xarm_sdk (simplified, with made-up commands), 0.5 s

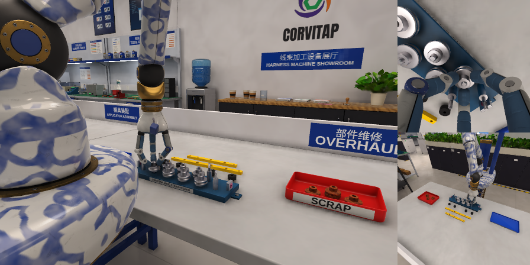R 407 94 874, 0 0 -100, -25 97 0, 20, tips 0 -16 146, 17 9 147, -15 10 147. Base. Camera -94 -361 1111, 84 50 -22, 52 -86 0
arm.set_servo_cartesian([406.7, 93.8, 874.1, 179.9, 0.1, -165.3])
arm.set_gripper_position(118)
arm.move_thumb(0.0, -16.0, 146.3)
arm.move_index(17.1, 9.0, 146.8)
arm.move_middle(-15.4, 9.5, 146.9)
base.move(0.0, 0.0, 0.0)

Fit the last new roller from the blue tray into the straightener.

arm.set_servo_cartesian([406.9, 94.0, 867.2, 180.0, 0.1, -164.8])
arm.set_gripper_position(31)
arm.move_thumb(0.0, -2.1, 139.3)
arm.move_index(-3.3, -1.8, 135.2)
arm.move_middle(4.1, -2.3, 135.2)
base.move(0.1, 0.0, 0.0)
